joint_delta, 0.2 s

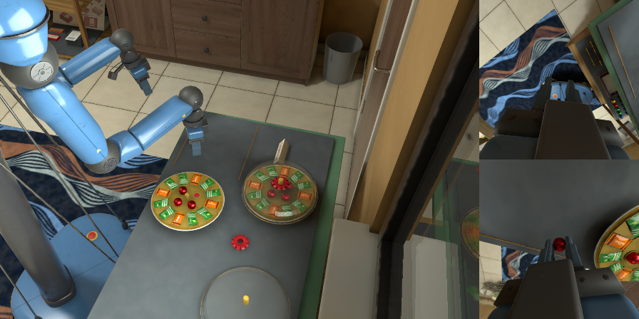R joints -11 7 92 0 -99 30, 477 -140 71, 0 1 -100, -33 -94 -1, 25. L joints -5 -3 112 0 -97 2, 456 180 121, 21 -3 -98, -5 -100 2, 30. Torso joints 745. Base. Camera -1 -1115 1211, 37 55 -74, 83 -55 0

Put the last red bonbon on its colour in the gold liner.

R580440598497459419498 B500500500
